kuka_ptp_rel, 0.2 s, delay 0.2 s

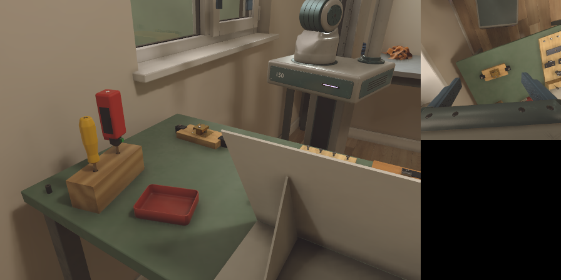R joints 14 -2 -2 118 0 64 -16, 400 -95 387, 0 0 -100, 0 100 0, 110. Torso joints 600. Base. Camera 1105 572 426, -60 -66 -45, -74 68 -1

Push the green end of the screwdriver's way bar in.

PTP_REL {A1 -0.05, A2 0.35, A3 0.06, A4 -0.25, A5 -0.02, A6 0.00, A7 0.13}
SET_base({forward 20.2, left 0.2, turn_left 1.14})
